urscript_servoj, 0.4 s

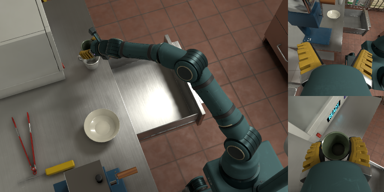R joints 57 32 5 71 138 -13 29, 479 -811 331, 45 -62 -65, -81 -59 1, 59. L joints -6 6 -1 118 47 57 67, 449 50 481, 8 -85 -52, -99 -3 -10, 87. Torso joints 102. Camera 607 106 1747, -17 -39 -90, -94 35 3
servoj([0.9912, 0.5599, 0.0891, 1.2387, 2.4133, -0.2348, 0.5028]) # right
rq_move(83) # right
servoj([-0.1067, 0.1004, -0.0097, 2.0528, 0.8140, 0.9928, 1.1662]) # left
rq_move(1) # left
set_torso([0.102])

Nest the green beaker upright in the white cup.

servoj([0.9468, 0.6052, -0.0029, 1.2627, 2.3773, -0.1526, 0.5783]) # right
rq_move(148) # right
